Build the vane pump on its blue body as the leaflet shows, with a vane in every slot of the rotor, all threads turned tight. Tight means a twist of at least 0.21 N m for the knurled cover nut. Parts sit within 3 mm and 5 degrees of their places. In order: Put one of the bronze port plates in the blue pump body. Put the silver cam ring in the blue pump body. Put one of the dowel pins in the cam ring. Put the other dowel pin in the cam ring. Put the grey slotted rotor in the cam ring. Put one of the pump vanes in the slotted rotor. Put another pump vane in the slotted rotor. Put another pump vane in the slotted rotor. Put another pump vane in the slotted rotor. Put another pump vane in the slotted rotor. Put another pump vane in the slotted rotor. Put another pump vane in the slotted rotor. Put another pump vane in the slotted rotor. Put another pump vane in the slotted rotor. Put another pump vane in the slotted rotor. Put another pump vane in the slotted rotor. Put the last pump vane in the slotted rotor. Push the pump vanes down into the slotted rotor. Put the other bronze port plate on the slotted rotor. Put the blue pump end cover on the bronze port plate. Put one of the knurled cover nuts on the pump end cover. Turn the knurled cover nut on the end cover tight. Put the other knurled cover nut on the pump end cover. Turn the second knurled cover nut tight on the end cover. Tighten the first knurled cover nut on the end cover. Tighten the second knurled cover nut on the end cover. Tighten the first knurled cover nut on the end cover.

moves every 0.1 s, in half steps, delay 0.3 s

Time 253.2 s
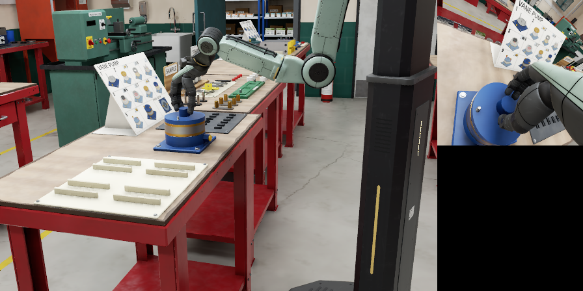C518 R474593645498600501437498578045t519524649i531588650m508588650r487549579e580559610

R499470541500484500500
R501488559500478500500
R502504575502470502500
R502518582502468502500
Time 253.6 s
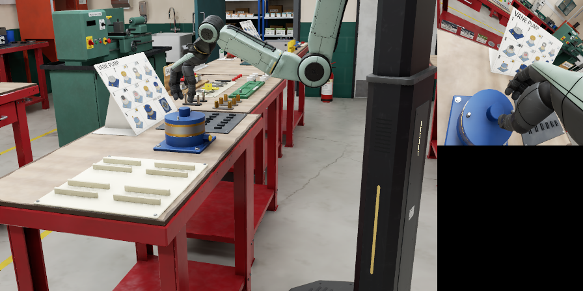C518 R474584649497600501433498574045t519524649i531588650m508588650r487549579e577559611

R502530584502468502500
R502538582502468502500
R501542580502468502500
R501546578500468502500
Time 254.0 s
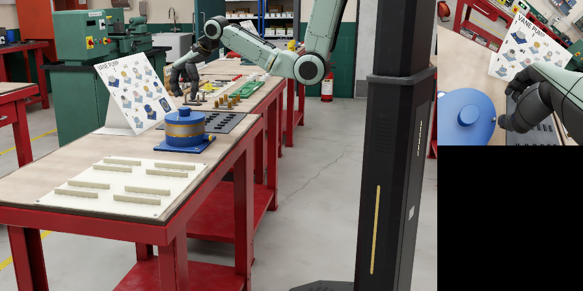C518 R474586666497600501418497557045t519524649i531588650m508588650r487549579e576558615

R503548577500470502500
R503548577502470502500
R500548576502470502500
R501548571502472502500
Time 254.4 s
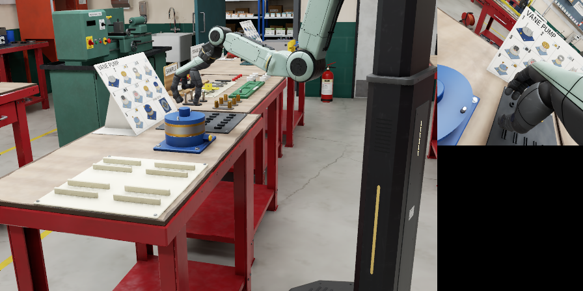C518 R474595683496600500406496535045t519524649i531588650m508588650r487549580e572557623

R502546565502474502500
R502544553502480502500
R500538537500486502500
R500530520500490500500
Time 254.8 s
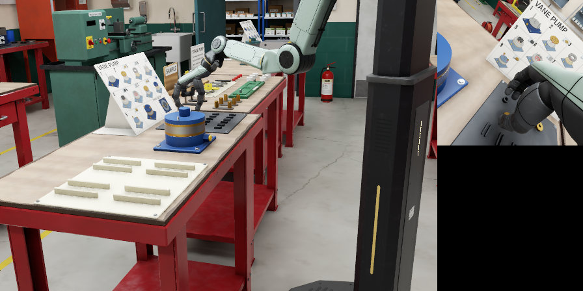C518 R474606700495600500401495513045t519524649i531588650m508588650r487549580e566553635

R500520510502496500500
R500512502
hold
hold
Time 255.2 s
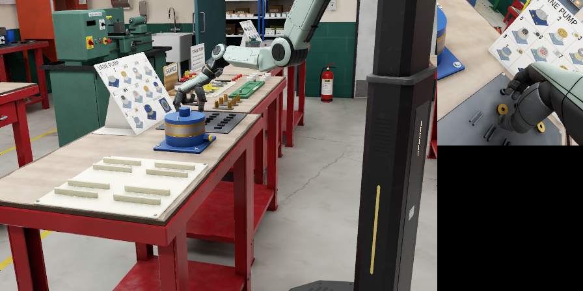C518 R474614707495600500400495503045t519524649i531588650m508588650r487549580e562548645

R500500500
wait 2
R500502500t500502500i500498500m500498500
R498508500t500505500i500496500m500496500
R498514502t501507499m500496499r500500499
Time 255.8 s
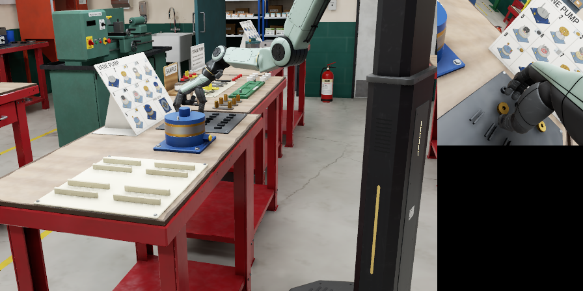C518 R474615707495600500400494503045t519524649i531588650m508588650r487549580e562548645

R498518502t500501500i500499500m500499500r500499500
R500520500t500501500i500499500m500499500
R500518500t500509499i499495499m500495499r500500499
R500514500t499500500i500499500m500499500r500500501
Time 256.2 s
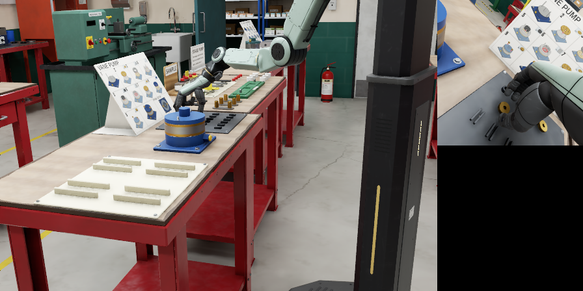C518 R474616707495600500400495503040t519527649i531585650m508585650r487549579e561547646

R500508500t500498500r500500501
R500504500r500500501
hold
Rt500497501
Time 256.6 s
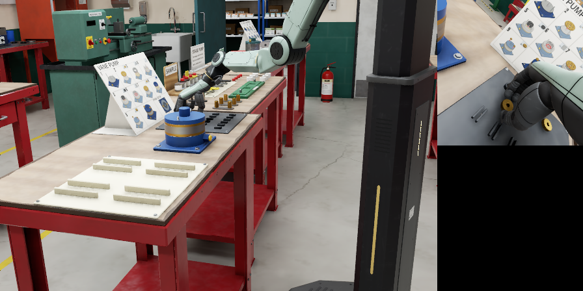C518 R474621707495600500400495503029t520533648i530582649m508581649r487548579e561547647

Rt500496501
Rt500499501i500498500m500498500
Rt500503501i500495500m500495500
Rm500495500
Rt500505500i500495500m500495500
Rt500506500i500495500m500495500
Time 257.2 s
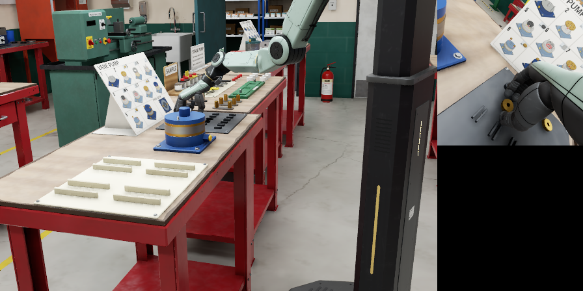C518 R473621707495600500400495503033t520530649i531582650m508582650r487548580e560547647

Rt500506499i500495500m500495500
Rt500501499i500497500m500500499
Rt500509498i499497499m500497499r500500499
Rt501517496i499494498m499494497r500500496
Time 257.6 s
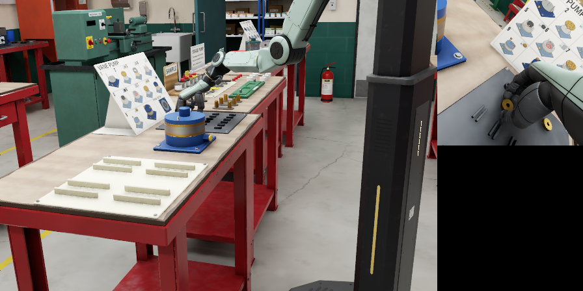C518 R474621707495600500400495503025t520533649i531577650m508577650r487548580e560547647

Rt502523494i499492497m499491497
Rt502521494i499491497r500500496
Ri499490497m500490496r500500497
Ri498490497r500500497
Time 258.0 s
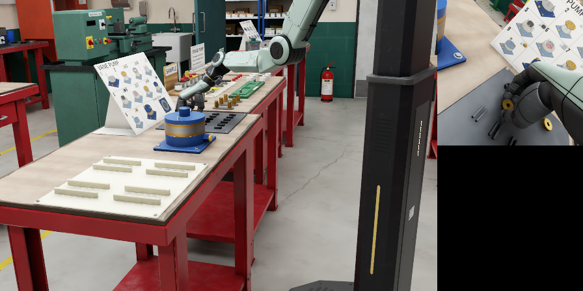C518 R474621707495600500400495503022t519535649i531575650m508576650r487548577e560547647

R500500498r500500497
R499494496r500501497
R501480485500496500500
R504464470500490500500r500501497
